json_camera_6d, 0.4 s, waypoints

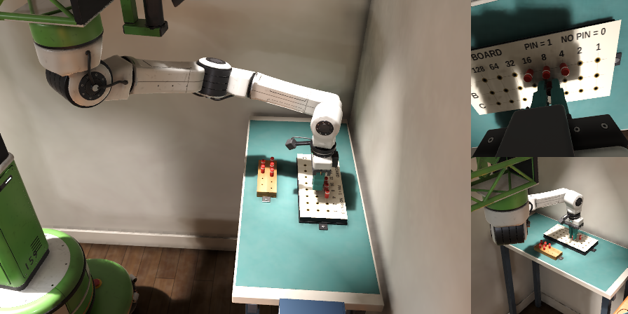R 240 79 1339, 1 78 63, -8 63 -77, 11. Base. Camera 1778, -1 -78 -63
{"arm": {"position": [0.240, 0.079, 1.339], "rotation": [0.997, 0.042, -0.063, -0.076, 0.628, -0.774], "gripper": 0.011}, "base": [0.000, 0.000, 0.000]}

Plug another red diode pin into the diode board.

{"arm": {"position": [0.240, 0.085, 1.344], "rotation": [0.997, 0.041, -0.067, -0.078, 0.628, -0.774], "gripper": 0.026}, "base": [0.000, 0.001, 0.000]}
